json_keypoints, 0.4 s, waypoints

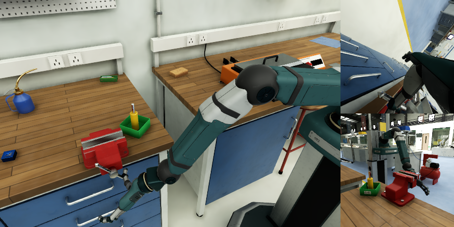R 747 -274 822, 48 -80 -36, 70 60 -39, 96, tips 6 -36 104, 21 130 107, 4 131 108. Camera 769 218 1494, -36 -72 -59, -90 44 0
{"arm": {"points": [689.4, -178.3, 865.7, 705.9, -308.9, 844.8, 787.3, -239.9, 799.4], "thumb": [6.4, -36.4, 104.2], "index": [21.1, 129.7, 106.7], "middle": [3.7, 130.8, 108.1]}}

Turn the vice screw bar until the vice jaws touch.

{"arm": {"points": [779.7, -179.9, 859.4, 800.4, -309.5, 836.5, 880.3, -237.3, 793.6], "thumb": [20.1, -42.2, 99.4], "middle": [3.8, 130.8, 108.0]}}
